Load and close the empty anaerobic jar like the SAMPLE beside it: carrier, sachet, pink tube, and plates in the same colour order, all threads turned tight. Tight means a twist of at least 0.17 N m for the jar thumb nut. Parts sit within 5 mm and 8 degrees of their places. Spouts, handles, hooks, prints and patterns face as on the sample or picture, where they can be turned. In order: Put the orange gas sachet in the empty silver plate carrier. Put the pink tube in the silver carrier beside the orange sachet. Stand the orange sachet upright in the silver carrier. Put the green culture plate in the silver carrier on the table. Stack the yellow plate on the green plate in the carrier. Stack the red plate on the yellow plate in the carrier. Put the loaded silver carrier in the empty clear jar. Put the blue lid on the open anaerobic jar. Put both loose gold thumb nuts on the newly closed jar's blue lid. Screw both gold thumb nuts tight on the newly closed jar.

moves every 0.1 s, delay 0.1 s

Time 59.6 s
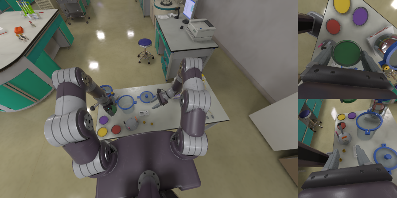C558 R503687354426565481475500597052e544583344 L428688342500600500453499588089e434568312

L554497482
L553507483
L548520484500501499500
L541531486500501499500
L529542489
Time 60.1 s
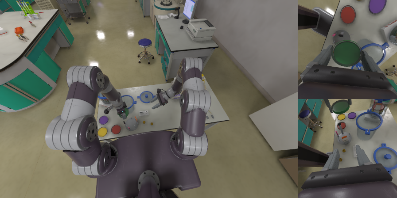C557 R503687354426565481475500597052e544583344 L451693334499600500454500589089e451570313

L517548493
L508544496
L503536498
Re500501501 L501524499e501524505
Re500501502 L500515498e499516500
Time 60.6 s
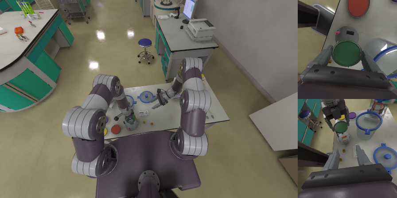C558 R503687354426565481475500597052e544583344 L457715332500600499454500589089e455588320

hold
L500501498
hold
hold
hold
hold
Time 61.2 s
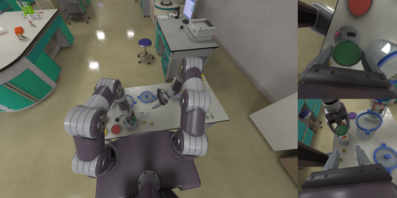C558 R503687354426565481475500597052e544583344 L457717332500600500454500589089e455590320

hold
L497501498
L495503497
L495504496
L495504496e496505499
Re500501500 L497506497e496508499
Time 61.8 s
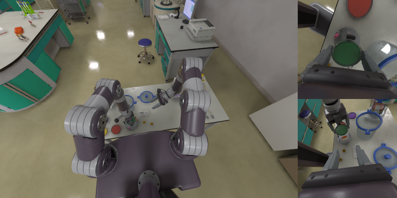C558 R503686354426565481475500597052e544582344 L455718331500600500454500589089e454591320

Re500501501 L499510498e498511501
Re500500502 L500516499e499517503
Re500501502 L499522499e499522503
Re500501502 L499524499e499525502
Re500501502 L500525499e499525501
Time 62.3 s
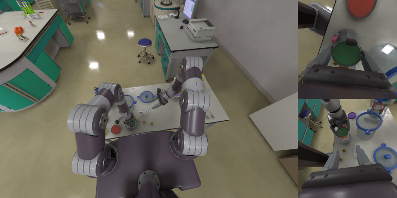C558 R503686354426565481475500597052e544582344 L455727331500600500454500589089e453601321

Re500500502 L500525499e500526501
Re500500502 L500524499e499526500
Re500500502 L500522499e499523500
Re500501502 L500520499e499521500
L500514499e499516501
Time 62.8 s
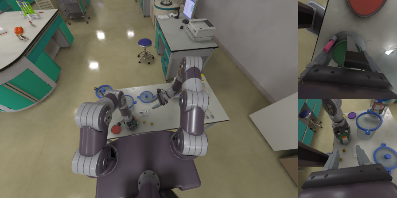C558 R503687354426565481475500597052e544583345 L455741331500600499454500589089e454614321

Re500501501 L500509499e499510501
Re499503495 Le498504501
hold
hold
L499500499
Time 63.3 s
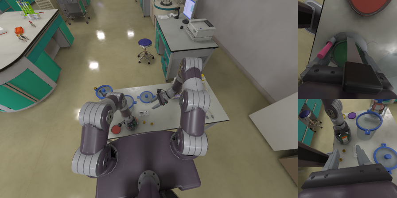C558 R503687354426565481475500597052e544583345 L455743331500600500454500589089e454617321

hold
hold
L500500499501500499505e501500512
hold
L499499499500500500500
L499494500
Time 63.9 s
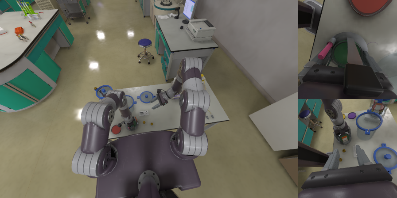C558 R503688354426565481475500597052e544584345 L455744331500600500454500589094e454617324

L500486500
L500474499
L499464498
L497458498
L494458497
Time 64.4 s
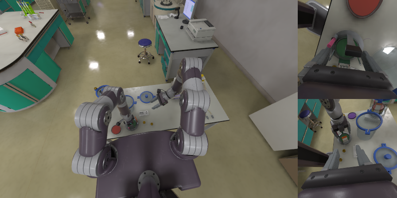C558 R503688354426565481475500597052e544584345 L455730331500600500454500589094e453603322

L486467495
L476479492
L463490488
L454495486500500500500
L448498484
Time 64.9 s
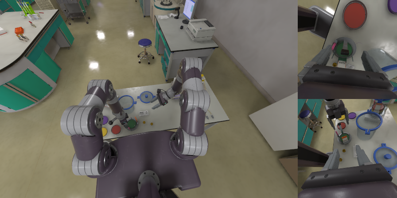C558 R503688354426565481475500597052e544584345 L438720326501600501454500589094e440593319

L445500484
L444502484
L444503484
L445506485
L446511485
